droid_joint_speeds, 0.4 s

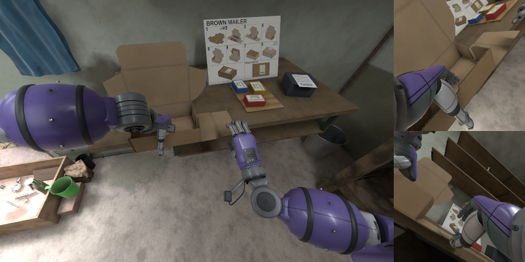R joints 35 55 -54 126 -73 -64 105, 480 -191 863, 89 -3 -46, 46 -1 89, 52, tips 15 13 124, 21 80 125, 4 81 125, -13 81 122. L joints 119 33 -105 109 51 -61 71, 523 28 841, -5 2 -100, -94 33 6, 96, tips 15 9 124, 21 -102 126, 4 -103 126, -12 -103 122. Torso joints 368. Base. Camera 180 -15 1246, 66 -13 -74, -19 -98 0

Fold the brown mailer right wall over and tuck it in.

[-0.08, -0.27, -0.13, -0.72, -0.59, -0.18, 0.13, 0.45, 0.000, 0.000, 0.000, 0.000, 0.000, 0.000, 0.000, 0.000, 0.000, 0.000, 0.000, 0.000, 0.00, 0.00, 0.00, 0.00, 0.00, 0.00, 0.00, 0.01, 0.000, 0.000, 0.000, 0.000, 0.000, 0.000, 0.002, -0.002, -0.002, 0.000, 0.000, 0.000, -0.001, 0.000, 0.000, 0.000]
